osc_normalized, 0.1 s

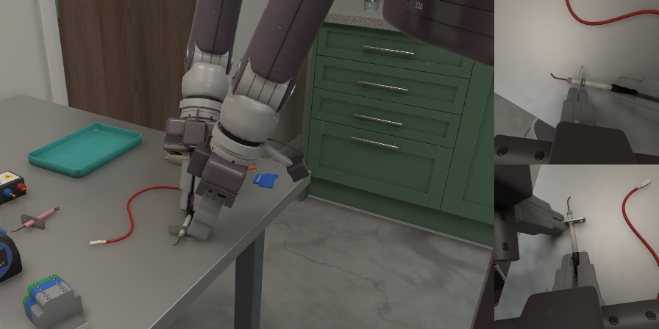R 370 -256 18, 28 50 -82, 88 -48 0, 9. L 378 -191 17, 32 -14 -94, -48 -87 -4, 0. Camera 554 377 407, -35 -83 -44, -93 38 3

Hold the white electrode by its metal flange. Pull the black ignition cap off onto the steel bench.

[-0.013, -0.024, 0.001, 0.000, 0.000, 0.000, 1.00, 0.000, 0.000, 0.000, 0.000, 0.000, 0.000, 1.00]
